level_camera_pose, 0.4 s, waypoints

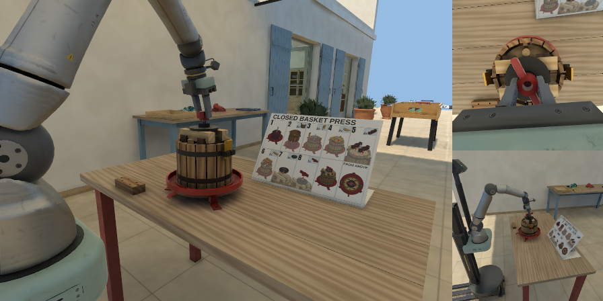R -74 80 868, 16 97 19, 76 0 -65, 33. Base. Camera 361, 0 23 97, 100 -1 0
R481520467516597519576500435033 B500500500

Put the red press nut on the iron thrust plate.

R481520467526597499494500400000
